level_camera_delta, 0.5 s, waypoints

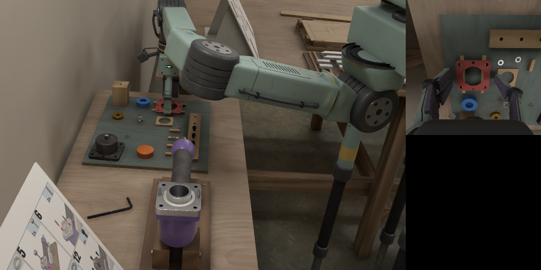R -53 631 1200, 0 100 0, -3 0 -100, 88. Camera 666, 3 52 85, 100 -6 0

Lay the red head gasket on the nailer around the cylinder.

R500504500500500500474
